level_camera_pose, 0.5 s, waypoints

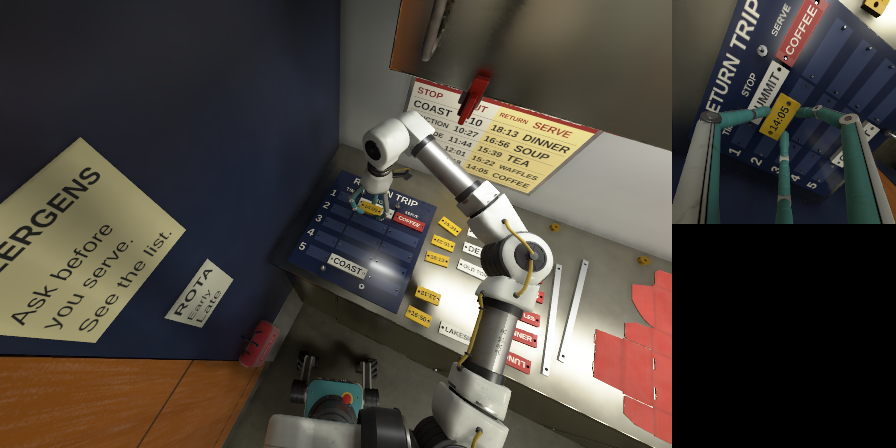R 104 749 425, 0 100 -2, -42 -2 -91, 40, tips 0 -29 199, 21 13 199, -21 13 199. Base. Camera 820, 0 89 45, 100 0 0
R526687356500600498458498409040t500500500i500500500m500500500 B500500500

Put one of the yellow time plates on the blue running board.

R509694374500600500456500410025t500510498i498492499m502493499
